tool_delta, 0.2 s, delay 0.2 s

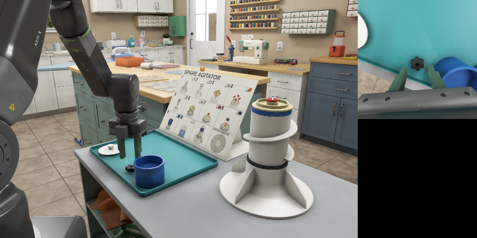R -162 379 788, -1 100 0, 92 1 -39, 46. Base. Camera 437, -1 31 95, 100 2 0

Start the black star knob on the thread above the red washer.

R500500507500500500500 B500500500
